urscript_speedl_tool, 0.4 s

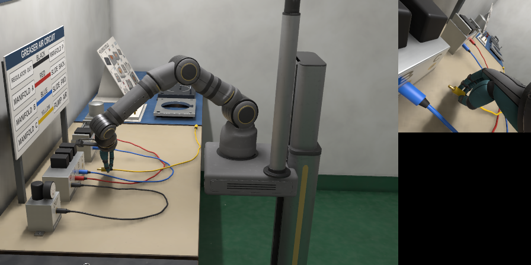R -295 704 1489, -4 100 -2, 6 2 100, 7, tips 8 33 102, 21 52 105, 5 54 106. Base. Camera 1558, 1 35 93, 100 -3 0

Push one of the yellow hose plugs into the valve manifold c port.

speedl(in_tool([-0.010, 0.002, 0.038, -0.03, 0.03, -0.08]), a=5)
rq_move(255)
set_thumb([-0.008, -0.029, 0.012])
set_index([0.004, 0.013, 0.003])
set_middle([-0.001, 0.019, 0.007])
set_base([0.000, 0.000, 0.000])
